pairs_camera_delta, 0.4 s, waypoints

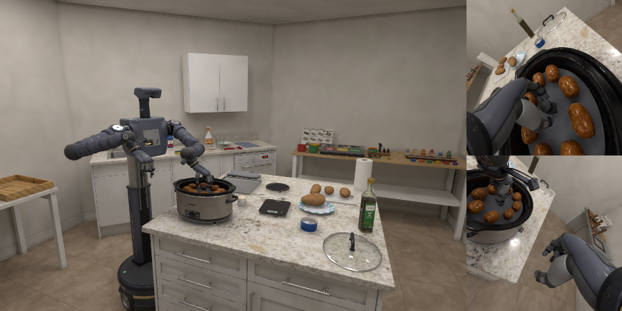R -461 102 1465, -1 98 22, 90 10 -43, 22, tips 15 21 124, 15 73 126, 7 43 74, -10 40 66, -21 39 59. L -176 186 1609, 0 98 22, -98 -4 17, 36, tips 14 -21 124, 24 -72 126, 6 -72 125, -10 -40 66, -22 -39 59. Base. Camera 715, 0 -97 -22

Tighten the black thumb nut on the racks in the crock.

R: position x=+0 y=+0 z=+0 grip=+1 thumb thumb_x=+0 thumb_y=+0 thumb_z=+0 index index_x=+0 index_y=+0 index_z=+0 middle middle_x=+0 middle_y=+0 middle_z=+0 ring ring_x=+0 ring_y=+0 ring_z=+0 little little_x=+0 little_y=+0 little_z=-1 | L: position x=+1 y=+3 z=-2 rotation rx=+0.0 ry=+0.1 rz=+0.0 grip=+1 thumb thumb_x=+0 thumb_y=+0 thumb_z=+0 index index_x=+0 index_y=+0 index_z=+0 middle middle_x=+0 middle_y=+0 middle_z=+0 ring ring_x=+0 ring_y=+0 ring_z=+0 little little_x=+0 little_y=+0 little_z=+0 | base forward=+0 left=+0 turn_left=+0.0
